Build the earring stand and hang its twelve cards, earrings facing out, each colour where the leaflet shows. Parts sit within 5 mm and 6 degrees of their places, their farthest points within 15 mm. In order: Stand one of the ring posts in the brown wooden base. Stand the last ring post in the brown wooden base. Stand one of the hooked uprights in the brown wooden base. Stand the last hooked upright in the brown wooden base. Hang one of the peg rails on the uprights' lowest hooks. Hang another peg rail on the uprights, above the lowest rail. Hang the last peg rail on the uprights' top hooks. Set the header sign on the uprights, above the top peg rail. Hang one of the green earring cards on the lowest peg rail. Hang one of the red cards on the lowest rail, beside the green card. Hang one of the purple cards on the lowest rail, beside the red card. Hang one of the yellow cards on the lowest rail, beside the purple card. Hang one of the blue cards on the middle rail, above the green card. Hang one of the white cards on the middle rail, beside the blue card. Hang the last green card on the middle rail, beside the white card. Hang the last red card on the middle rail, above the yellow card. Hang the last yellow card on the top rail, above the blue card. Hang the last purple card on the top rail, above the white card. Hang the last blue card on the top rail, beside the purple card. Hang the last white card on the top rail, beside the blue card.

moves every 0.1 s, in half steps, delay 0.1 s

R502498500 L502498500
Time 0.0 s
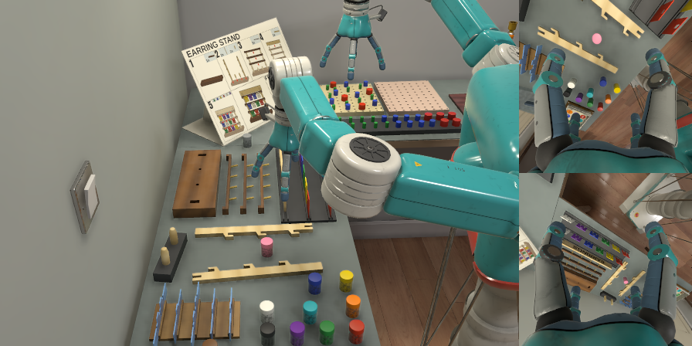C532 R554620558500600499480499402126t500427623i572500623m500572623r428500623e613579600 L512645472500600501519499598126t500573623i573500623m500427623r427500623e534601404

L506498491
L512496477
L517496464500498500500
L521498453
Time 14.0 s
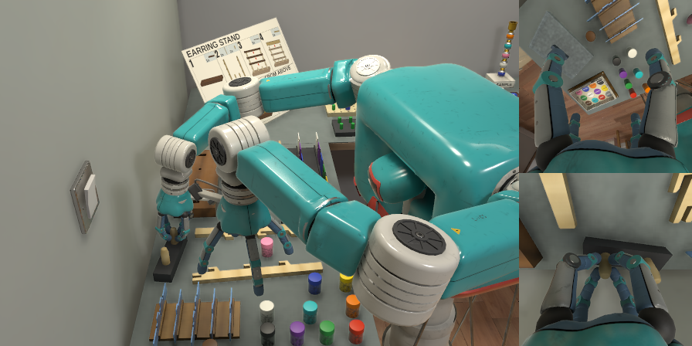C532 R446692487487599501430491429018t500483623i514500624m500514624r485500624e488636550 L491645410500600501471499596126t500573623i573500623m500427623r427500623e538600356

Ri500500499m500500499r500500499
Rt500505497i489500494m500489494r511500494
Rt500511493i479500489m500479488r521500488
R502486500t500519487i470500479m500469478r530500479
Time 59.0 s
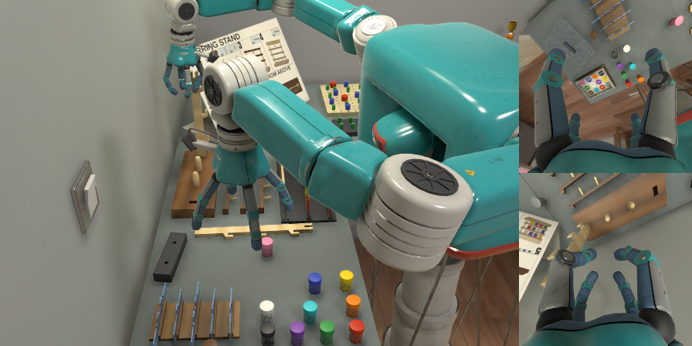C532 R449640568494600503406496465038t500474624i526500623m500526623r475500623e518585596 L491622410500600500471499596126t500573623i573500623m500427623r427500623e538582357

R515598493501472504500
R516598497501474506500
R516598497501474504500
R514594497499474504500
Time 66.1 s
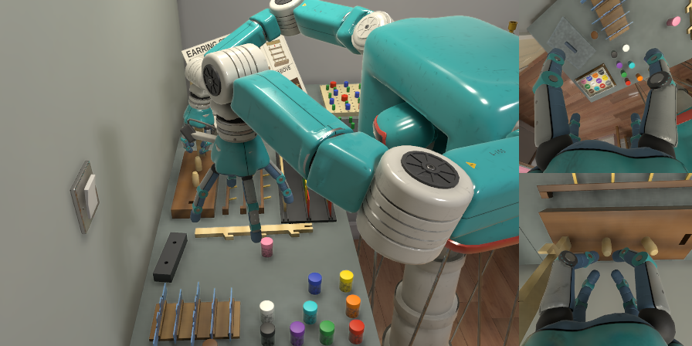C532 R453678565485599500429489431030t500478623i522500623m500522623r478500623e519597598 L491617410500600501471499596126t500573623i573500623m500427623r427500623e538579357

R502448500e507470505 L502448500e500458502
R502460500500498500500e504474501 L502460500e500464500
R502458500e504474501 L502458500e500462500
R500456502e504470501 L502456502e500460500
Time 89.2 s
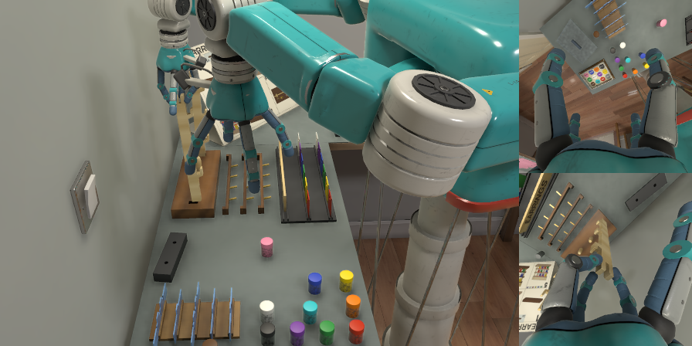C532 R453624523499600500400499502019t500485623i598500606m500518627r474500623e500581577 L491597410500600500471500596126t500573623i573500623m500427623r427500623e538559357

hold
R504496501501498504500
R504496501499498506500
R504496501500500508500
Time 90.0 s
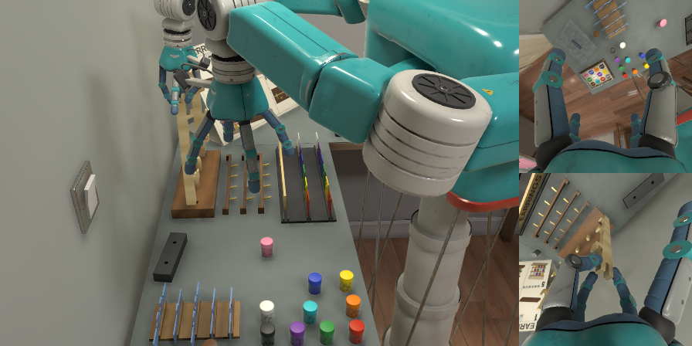C532 R453624523494600500400494501019t500485623i598500606m500518627r474500623e501581579 L491597410500600500471500596126t500573623i573500623m500427623r427500623e538559357

hold
hold
R500504502
R498512502
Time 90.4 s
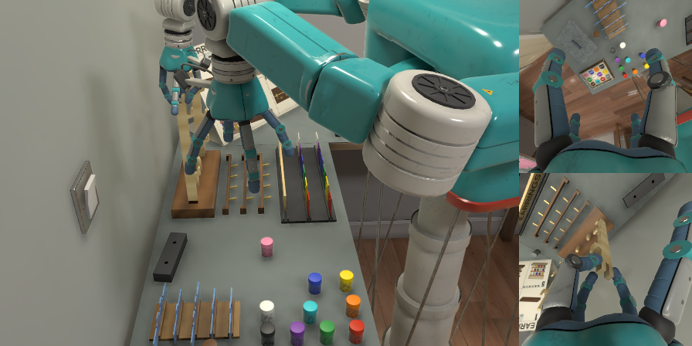C532 R453624523494600500400494501019t500485623i598500606m500518627r474500623e501581579 L491597410500600500471500596126t500573623i573500623m500427623r427500623e538559357

R498516502
R500512502
R502506502
hold
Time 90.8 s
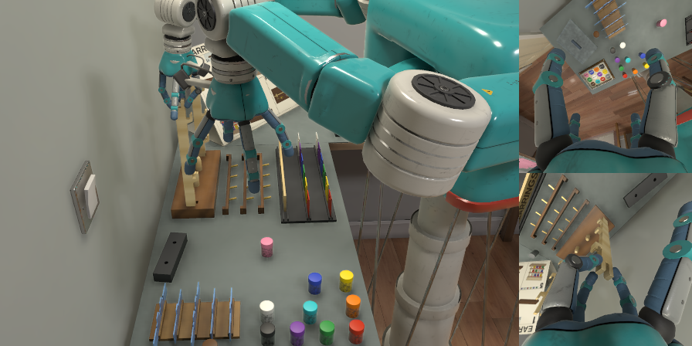C532 R452628524494600500400494501019t500485623i598500606m500518627r474500623e501582579 L491597410500600500471500596126t500573623i573500623m500427623r427500623e538559357

hold
R504496511
R505496523
R504496530
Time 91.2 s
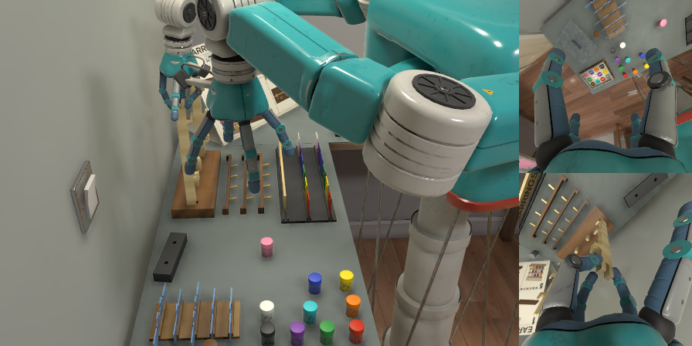C532 R453628525494600500400494501019t500485623i598500606m500518627r474500623e502582580 L491597410500600501471499596126t500573623i573500623m500427623r427500623e538559357

R504496530
R504498530
R502500528
R501500526
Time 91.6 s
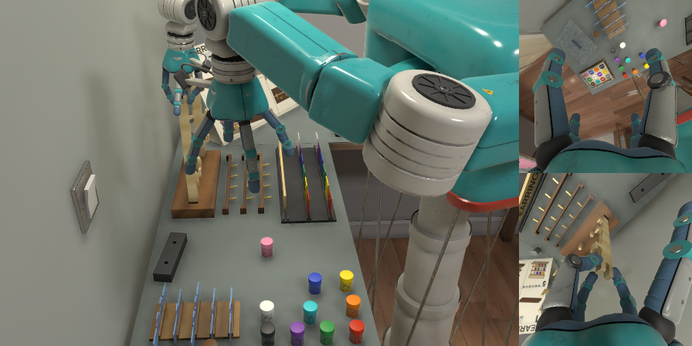C532 R453628531494600500400494501019t500485623i598500606m500518627r474500623e505581584 L491597410500600500471499596126t500573623i573500623m500427623r427500623e538559357

R502502520
R502500512
hold
hold
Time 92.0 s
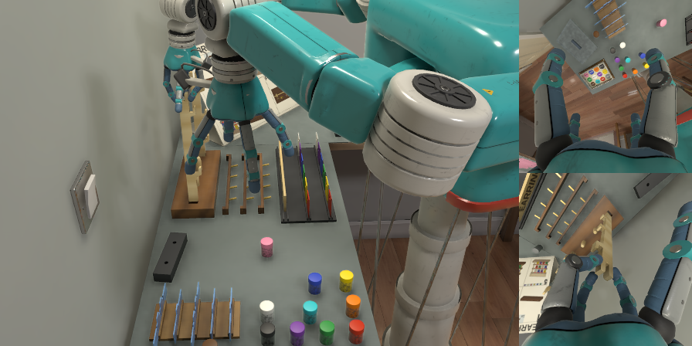C532 R453628535494600500400494501019t500485623i598500606m500518627r474500623e507581586 L491597410500600500471500596126t500573623i573500623m500427623r427500623e538559357

hold
hold
R502492500
R502486500
R502482500
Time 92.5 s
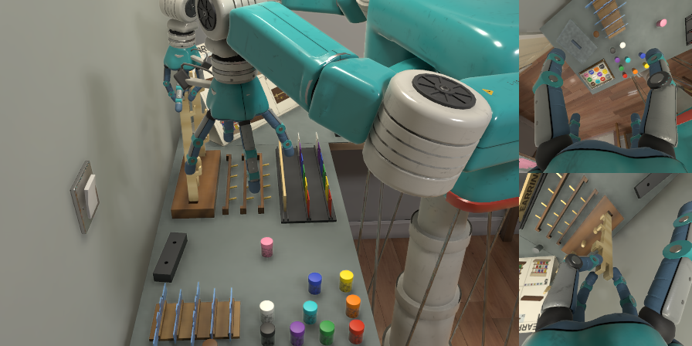C532 R453628535494600500400494501019t500485623i598500606m500518627r474500623e507581586 L491597410500600500471500596126t500573623i573500623m500427623r427500623e538559357

R502482502
R502488502
hold
R502496500
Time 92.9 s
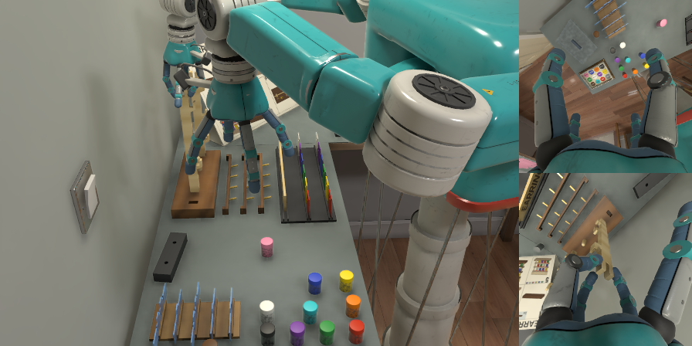C532 R453625535494600500400494501019t500485623i598500606m500518627r474500623e507579586 L491597410500600500471500596126t500573623i573500623m500427623r427500623e538559357

hold
R502496498
R502498489
R502502479
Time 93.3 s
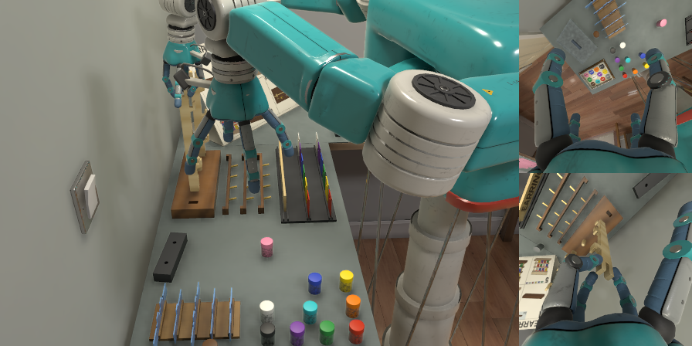C532 R453625535494600500400494501019t500485623i598500606m500518627r474500623e507579586 L491597410500600500471500596126t500573623i573500623m500427623r427500623e538559357

R500504471
R500504471
R500508480
R502510489e497498497
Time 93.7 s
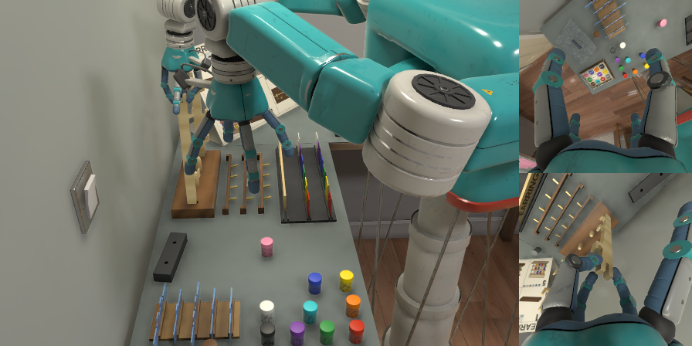C532 R453627529494600500400494501019t500485623i598500606m500518627r474500623e504581583 L491597410500600500471500596126t500573623i573500623m500427623r427500623e538559357

R503506495e497498497
R502500500
hold
hold
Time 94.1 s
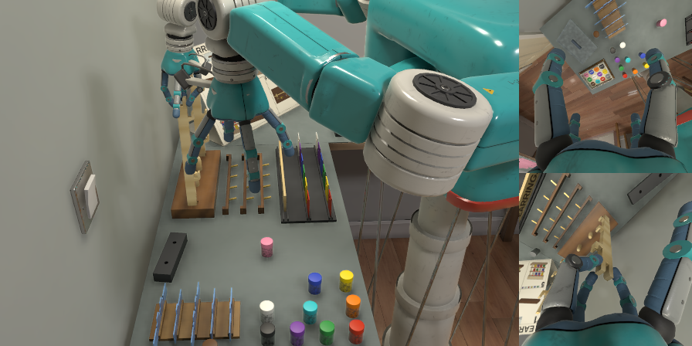C532 R453628528494600500400494501019t500485623i598500606m500518627r474500623e503581582 L491597410500600500471499596126t500573623i573500623m500427623r427500623e538559357

hold
R503498514
R501496526
R502498530500500502500
R502498528
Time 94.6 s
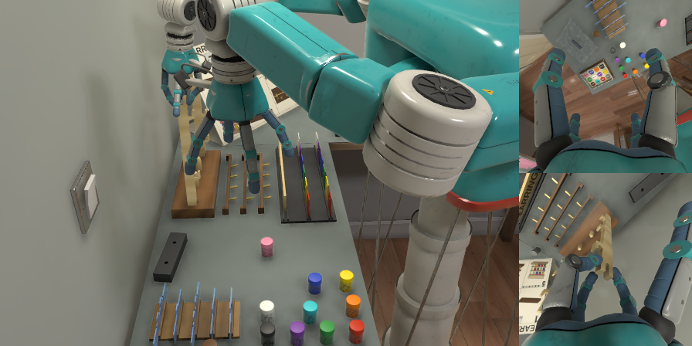C532 R453628531494600500400494501019t500485623i598500606m500518627r474500623e505581584 L491597410500600500471499596126t500573623i573500623m500427623r427500623e538559357

R503498522
R502498518
R501498512
hold
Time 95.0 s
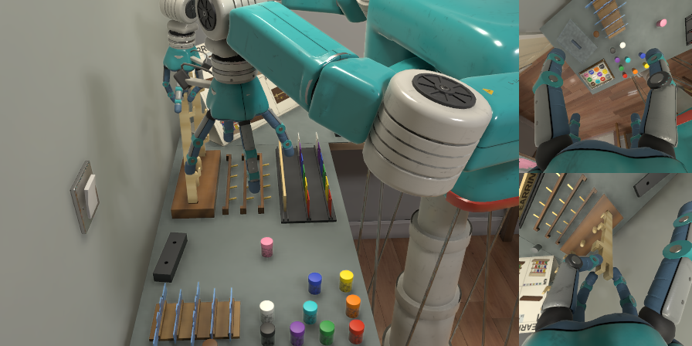C532 R453628536493600501400493501019t500485623i598500606m500518627r474500623e507580587 L491597410500600500471499596126t500573623i573500623m500427623r427500623e538559357

R502496502
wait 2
R502498500
R503500497502500500500
R504500491508500500500
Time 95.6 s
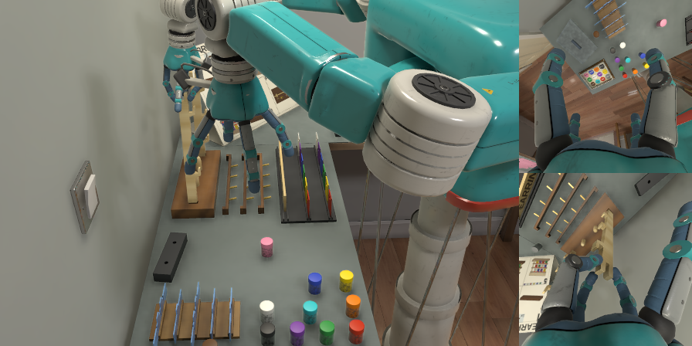C532 R453629536493600501400493501019t500485623i598500606m500518627r474500623e507580587 L491597410500600500471500596126t500573623i573500623m500427623r427500623e538559357

R504496481515500501500
R504494469516500501500
R504496462516500501500
R506498462502500502500
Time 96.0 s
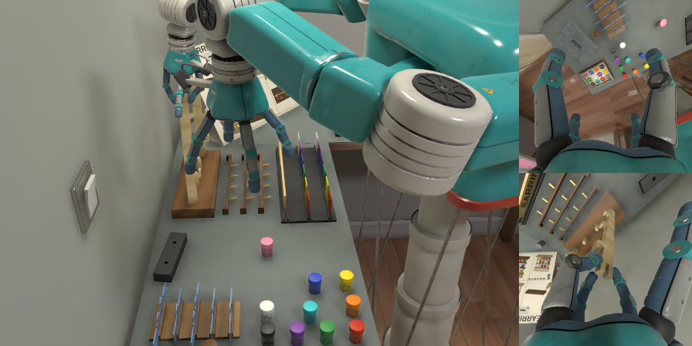C532 R453628532493599509400493500019t500485623i598500606m500518627r474500623e504581582 L491597410500600500471500596126t500573623i573500623m500427623r427500623e538559357

R507502466488500502500
R505502476482500502500
R505502485484500501500
R502500491490500500500
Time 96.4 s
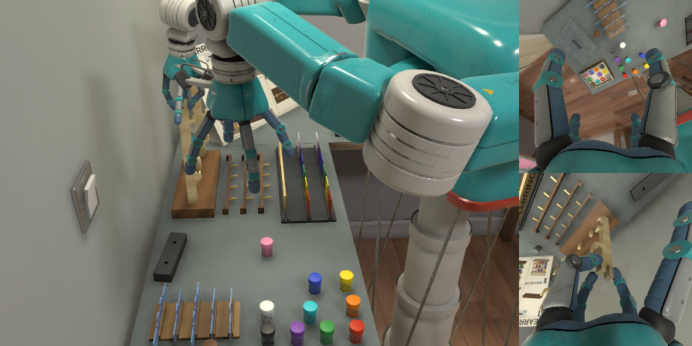C532 R454629525491600504400491501019t500486623i598500606m500518627r474500623e502583580 L491597410500600500471500596126t500573623i573500623m500427623r427500623e538559357

hold
hold
hold
Rt500497501i498500502r507500501
Rt500495501i488500510
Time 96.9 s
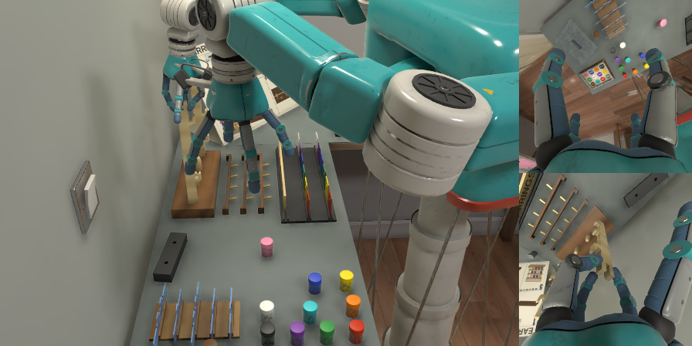C532 R454629524491600501400491501019t500486623i598500606m500518627r474500623e502583580 L491597410500600500471499596126t500573623i573500623m500427623r427500623e538559357

Rt500494501i487500510r507500500
Ri487500510r508500499
Rt500502499i486500509m500493498
Rt500507498i486500508
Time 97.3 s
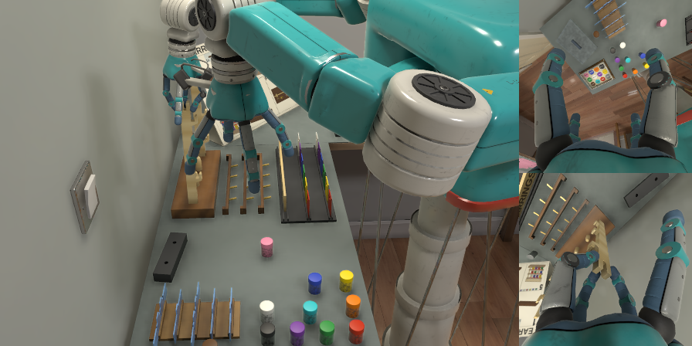C532 R454629524492600501400491501021t500478624i587500616m500513625r481500624e502583580 L491597410500600500471500596126t500573623i573500623m500427623r427500623e538559357

Rt500512496i485500507
Rt500516495i485500506
Rt500518494i485500505
Rt500517494i484500505
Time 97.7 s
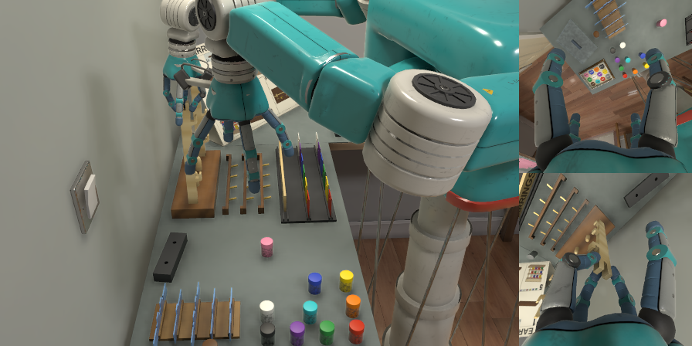C532 R454629524491600501400491501019t500482624i571500624m500515626r485500623e502583580 L491597410500600500471500596126t500573623i573500623m500427623r427500623e538559357

Ri484500503
Rt500510495i484500503
Rt500494500i504500498
Rt500489500i496500500
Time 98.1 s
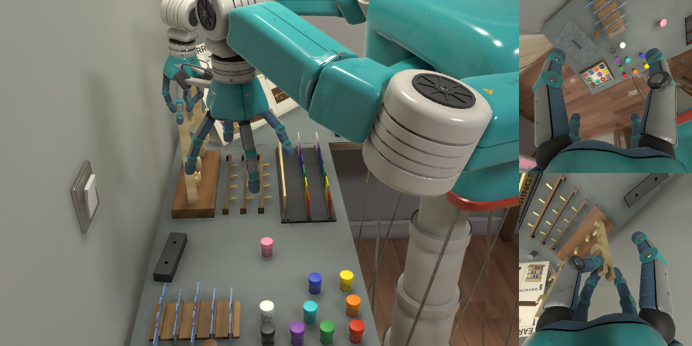C532 R454629524491600501400491501018t500488623i553500629m500520628r485500623e502583580 L491597410500600500471500596126t500573623i573500623m500427623r427500623e538559357

Rt500491498i484500500
Rt500493498i484500501
Rt500500498i484500500
Rt500507499i484500498
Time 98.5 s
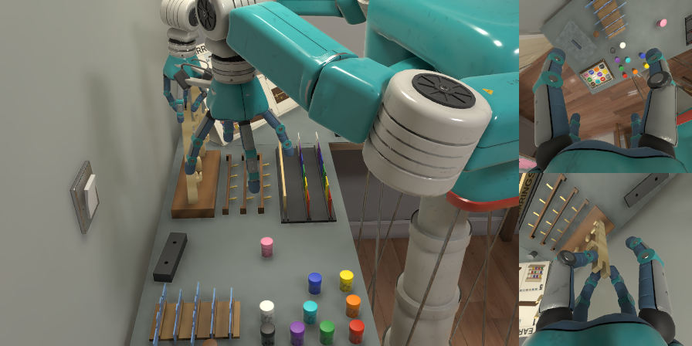C532 R454629524491600501400491501021t500476622i543500629m500511625r485500623e502583580 L491597410500600500471500596126t500573623i573500623m500427623r427500623e538559357

Rt500509499i484500498m500497499
Ri485500497
hold
hold
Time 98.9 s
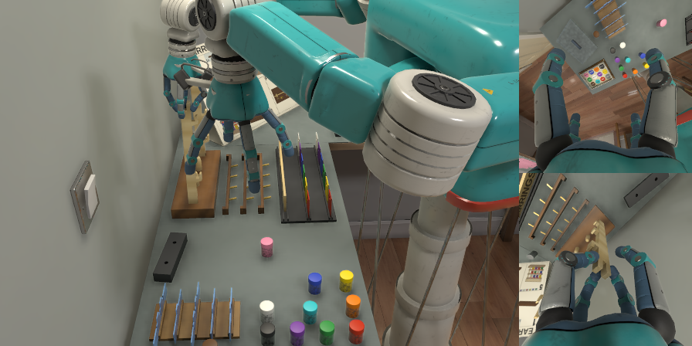C532 R454629524491600501400491501020t500479623i526500627m500512626r485500623e502583580 L491597410500600500471500596126t500573623i573500623m500427623r427500623e538559357

Ri495500497
Ri493500497
hold
hold
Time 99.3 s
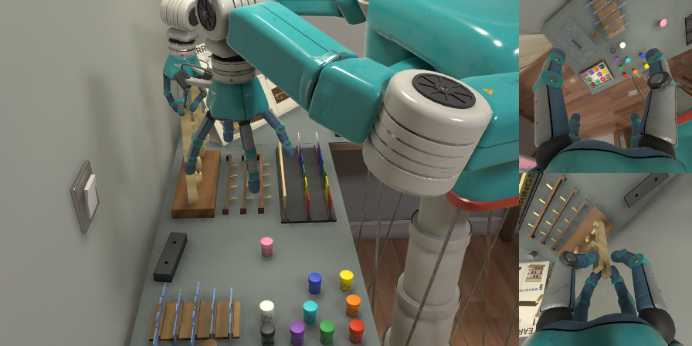C532 R454629524491600501400491501020t500479623i519500624m500513626r485500623e502583580 L491597410500600500471500596126t500573623i573500623m500427623r427500623e538559357

hold
hold
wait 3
R497498503t500499500i495500500m500494497r505500500
R490498502
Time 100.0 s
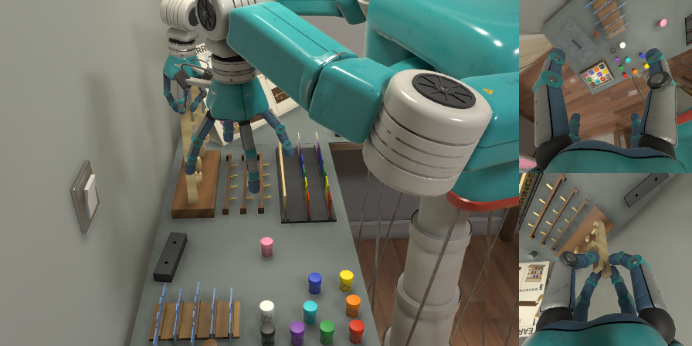C532 R454629524491600501400491501020t500479623i515500623m500513626r485500623e502583580 L491597410500600500471500596126t500573623i573500623m500427623r427500623e538559357

Ri495500500r503500500
Ri495500500r500500499
Rt500501500i495500500
Ri495500500
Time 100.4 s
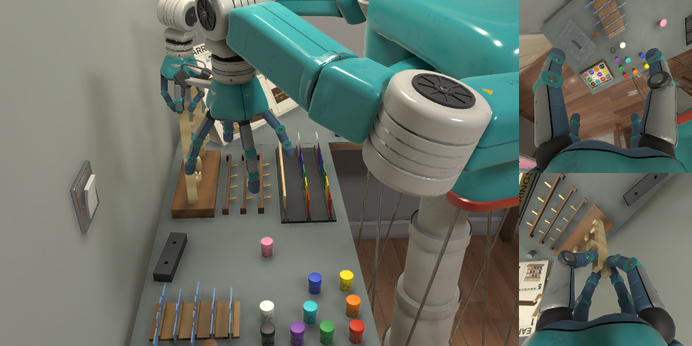C532 R452629524492600501400492501021t500477623i510500624m500511625r486500624e502583580 L491597410500600500471500596126t500573623i573500623m500427623r427500623e538559357

Rt500505498i493500496m500489495r509500496
Rt500515493i481500487m500476485r522500488
Rt500520490i475500481m500471479r528500482
R502502502r526500483
R502506502i476500481m500472479r526500483
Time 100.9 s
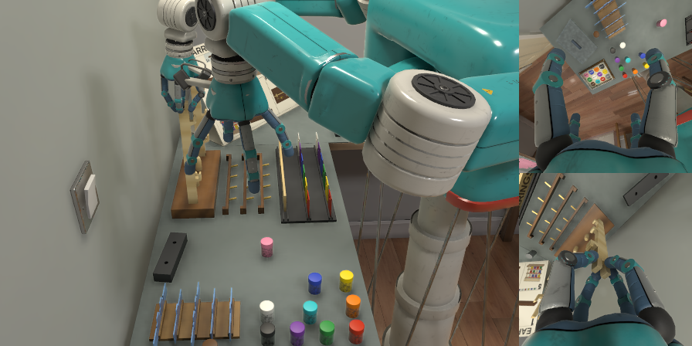C532 R452629524492600501400492501018t500478623i507500623m500509624r488500623e502583580 L491597410500600500471500596126t500573623i573500623m500427623r427500623e538559357

R502512502t500521489i474500479m500470477r527500481
R500516502t500523488i472500477m500467474r530500478
R500518502t500525486i469500474m500465470r533500475
R502520500t500525485i469500473r533500474
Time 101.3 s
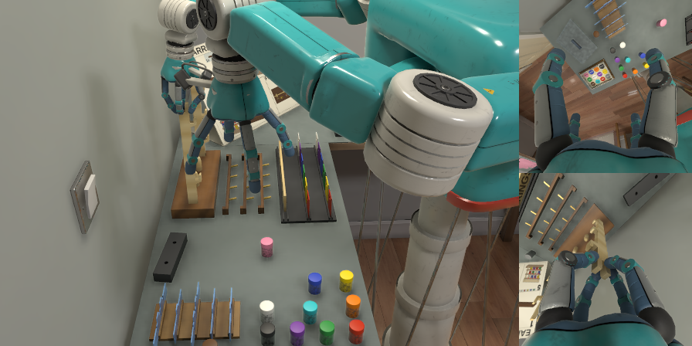C532 R452631524491600501400491501017t500478623i507500622m500509624r488500623e502584580 L491597410500600500471499596126t500573623i573500623m500427623r427500623e538559357

R502520500
R502520502
R502520502
R502520502
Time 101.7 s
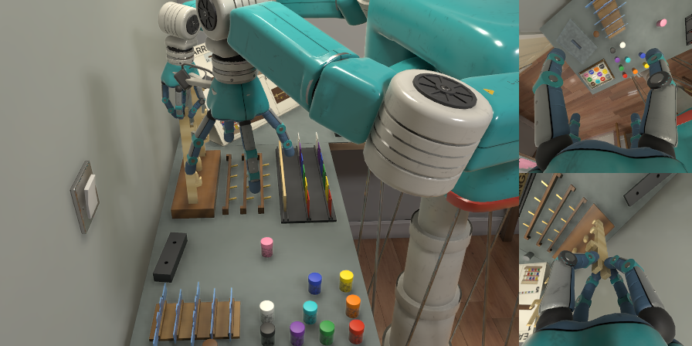C532 R452634524491600501400491501017t500479622i507500622m500509624r488500622e502585580 L491597410500600501471499596126t500573623i573500623m500427623r427500623e538559357

R502520502
R502522502
R502526502
R503530503
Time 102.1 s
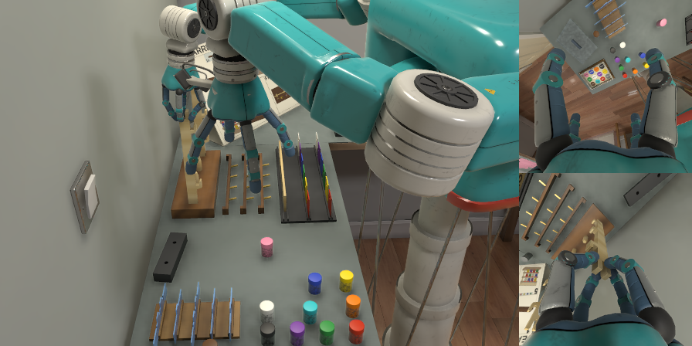C532 R452635524490600500400490501017t500479622i507500622m500509624r488500622e502586580 L491597410500600501471499596126t500573623i573500623m500427623r427500623e538559357

R503534503
R503536503
hold
R505536505
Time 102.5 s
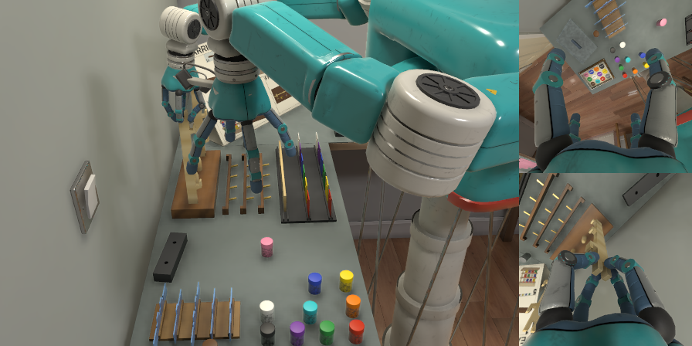C532 R452636523490599500401490501017t500479621i507500622m500510624r488500622e502586579 L491597410500600501471499596126t500573623i573500623m500427623r427500623e538559357

R505538505
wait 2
R506532507
R506526509
R506522509
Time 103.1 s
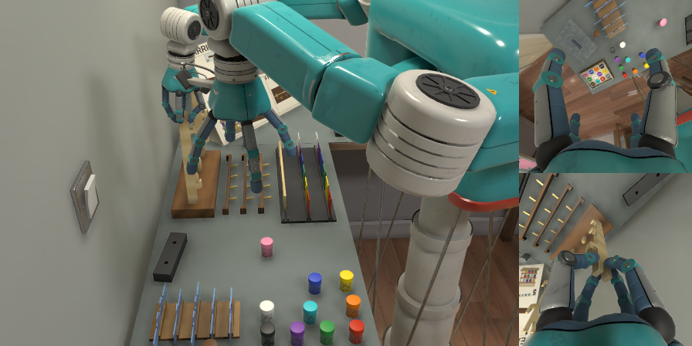C532 R452636524490599500401490501017t500480621i507500622m500510624r488500622e502587579 L491597409500600501471499596126t500573623i573500623m500427623r427500623e538559357

R506518507
R505516505
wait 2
R503516503t500512494i482500488m500479487r519500489
R503512503t500500499i499500500m500499500r501500500
R503500503t500499500i501500500m500501500r499500500
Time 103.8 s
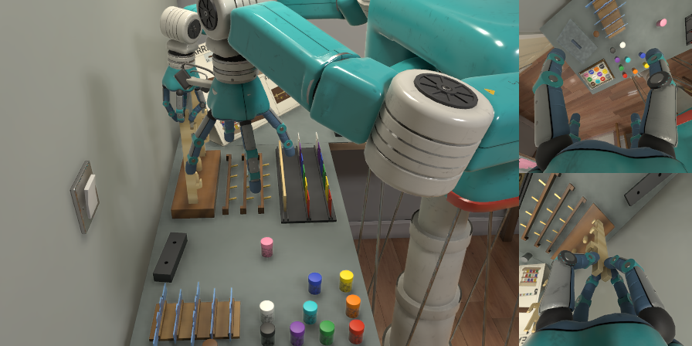C532 R452636524490600500400490501017t500479621i507500622m500510624r488500622e503586580 L491597410500600501471499596126t500573623i573500623m500427623r427500623e538559357

R503482503t500498500i502500500m500502500r498500500
R503452503500498500500t500498500i502500499m500502499r498500499
R503428503
R505442513502492502500
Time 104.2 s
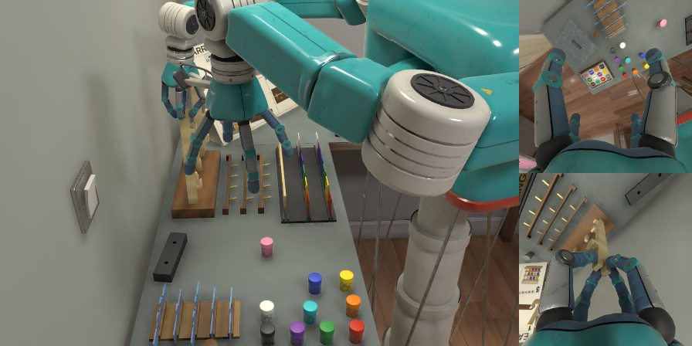C532 R452630525491600500400491500023t500476622i510500622m500513624r485500622e502582580 L491597410500600500471500596126t500573623i573500623m500427623r427500623e538559357

R503474526505484503500t500499501i507500501m500506500r495500501
R503506553507476505500t500500501i510500501m500509499r494500501
R506532576508472507500t500502501i510500501
R513554581506472507500t500504501m500505500
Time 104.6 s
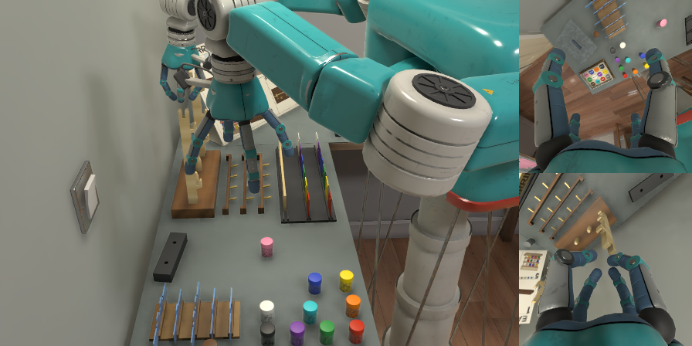C532 R452625531489599502401489489028t500475622i514500623m500517624r482500623e505580584 L491597410500600501471499596126t500573623i573500623m500427623r427500623e538559357

R520568574506472507500m500502500
R527582560506472507500
R534590544506472507500
R539594529506474507500
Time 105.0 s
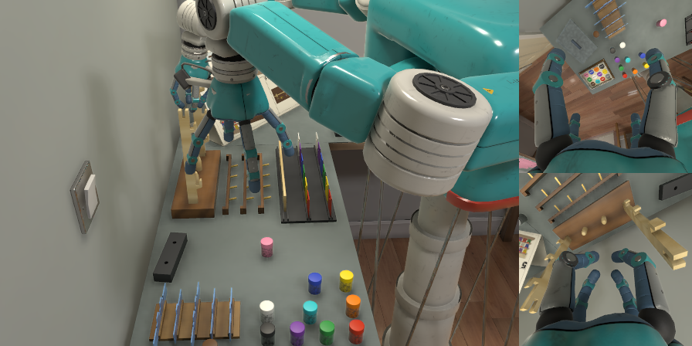C532 R456640547483599504406485468029t500479623i521500623m500521623r479500623e516581595 L491597410500600500471499596126t500573623i573500623m500427623r427500623e538559357

R541596518506474507500
R539598510504474507500
R540598506504474507500e520530508
R539598508504476507500
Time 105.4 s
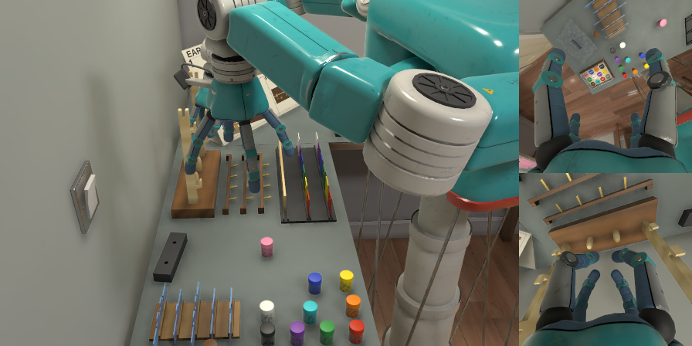C532 R464661551477597504415482450028t500479623i521500623m500521623r479500623e523587600 L491597410500600500471499596126t500573623i573500623m500427623r427500623e538559357

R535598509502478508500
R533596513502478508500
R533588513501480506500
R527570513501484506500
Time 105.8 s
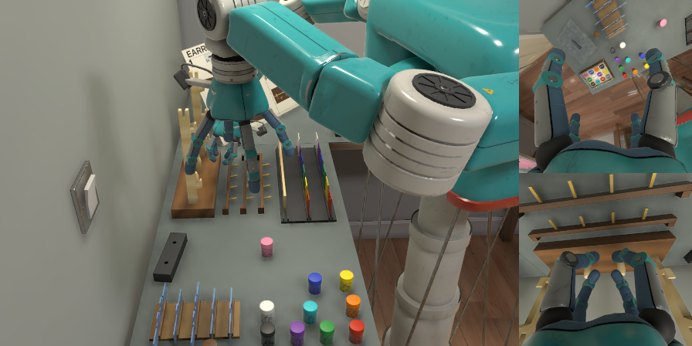C532 R471682553472596501427479435028t500479623i521500623m500521623r479500623e527595600 L491597410500600500471499596126t500573623i573500623m500427623r427500623e538559357

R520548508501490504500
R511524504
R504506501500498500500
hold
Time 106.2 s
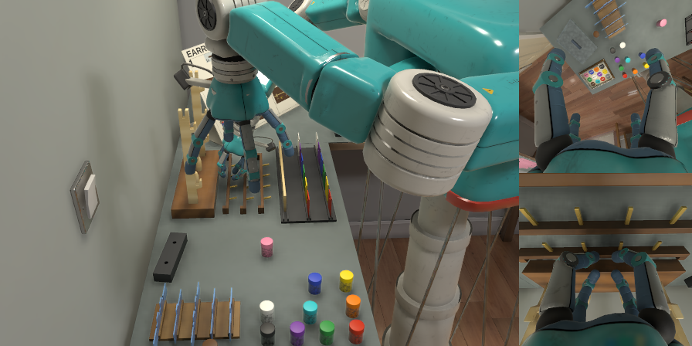C532 R476694555469595499433478429028t500479623i521500623m500521623r479500623e530601600 L491597410500600500471500596126t500573623i573500623m500427623r427500623e538559357

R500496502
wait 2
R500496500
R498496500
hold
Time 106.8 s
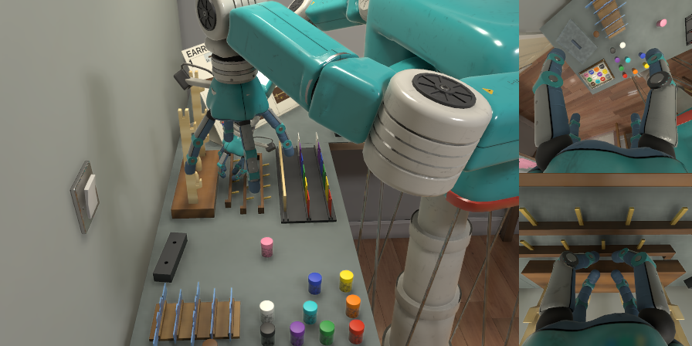C532 R475694555469595499433478429028t500479623i521500623m500521623r479500623e530601600 L491597410500600500471500596126t500573623i573500623m500427623r427500623e538559357

R500498500
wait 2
R502496510501500494500
R504492518501500487500
R501488526500500482500
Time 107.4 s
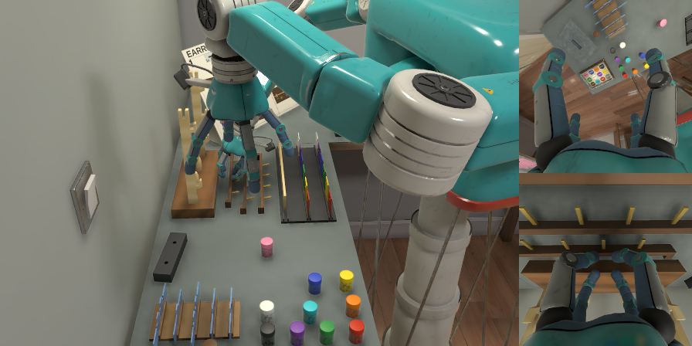C532 R475694556471596500433479429028t500479623i521500623m500521623r479500623e530600600 L491597410500600500471500596126t500573623i573500623m500427623r427500623e538559357

R502486530499502478500
R502486528500502480500
R502490520501500484500
R500494510
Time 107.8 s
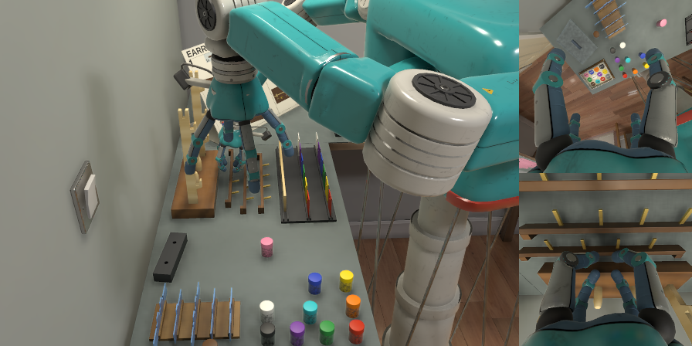C532 R476692562485599500430489430028t500479623i521500623m500521623r479500623e528596600 L491597410500600500471500596126t500573623i573500623m500427623r427500623e538559357

R501496504
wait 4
R502498500
hold
hold
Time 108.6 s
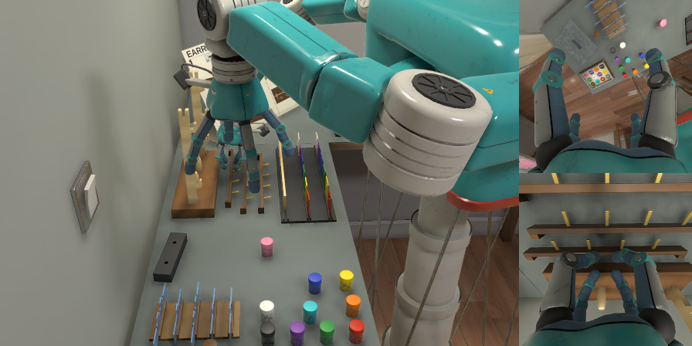C532 R476691563489599500430492429028t500479623i521500623m500521623r479500623e527595600 L491597410500600500471500596126t500573623i573500623m500427623r427500623e538559357

R503516497t500503499i496500499m500496499r503500499
R503536497502498500500t500506498i491500497m500491497r509500497
R502540500t500502499i497500499m500497499r503500499
R500532500t500499501i502500501m500501501r499500501
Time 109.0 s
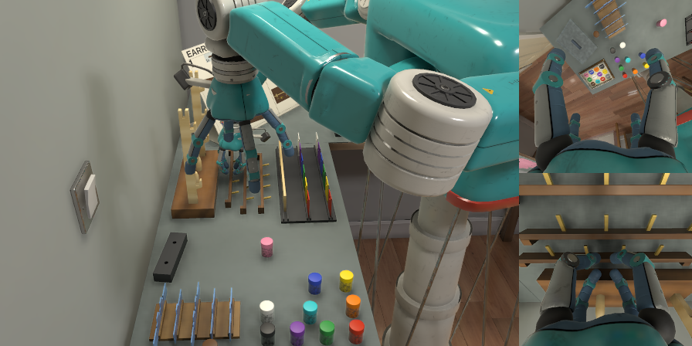C532 R476697563489599501430493429019t500483622i516500621m500516622r484500621e526600598 L491597410500600500471500596126t500573623i573500623m500427623r427500623e538559357

R502518500
R502506500t500498501m500503501
hold
hold
